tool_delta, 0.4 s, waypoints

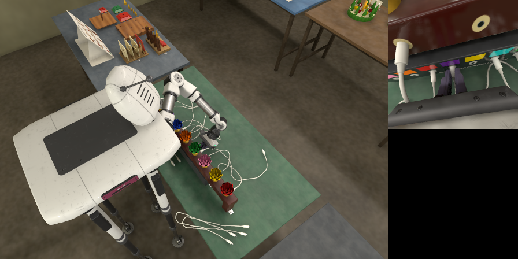R 4 1405 813, -57 73 -39, -56 0 83, 10. Base. Camera 2248, -2 82 57, 100 2 0

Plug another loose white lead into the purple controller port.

R500500500500500500519 B500500500
